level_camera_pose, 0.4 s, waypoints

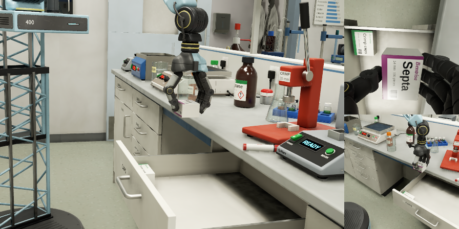R 62 251 1392, 0 100 0, 95 0 31, 56, tips 0 -41 176, 30 38 178, 0 38 178, -30 39 178. Camera 1269, 1 20 98, 100 -5 0
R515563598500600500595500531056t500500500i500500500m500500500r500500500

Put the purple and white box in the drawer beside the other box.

R504567577500600500595500530041t500507499i500496499m500495499r500496499
